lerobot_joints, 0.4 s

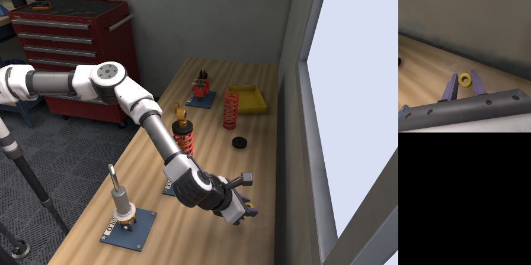R joints -2 92 110 67 128 70 -95, 941 -269 79, 68 20 -70, 27 -96 0, 29. Torso joints 637. Base. Camera 765 -669 678, 8 77 -63, 99 -11 0
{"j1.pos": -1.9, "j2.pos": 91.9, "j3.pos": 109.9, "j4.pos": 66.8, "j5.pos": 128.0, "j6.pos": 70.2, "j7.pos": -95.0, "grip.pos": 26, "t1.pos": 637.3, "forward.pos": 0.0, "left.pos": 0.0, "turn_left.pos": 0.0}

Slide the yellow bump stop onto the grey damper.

{"j1.pos": -12.1, "j2.pos": 101.9, "j3.pos": 106.2, "j4.pos": 90.9, "j5.pos": 124.9, "j6.pos": 70.0, "j7.pos": -92.3, "grip.pos": 0, "t1.pos": 637.7, "forward.pos": 0.1, "left.pos": 0.0, "turn_left.pos": 0.0}
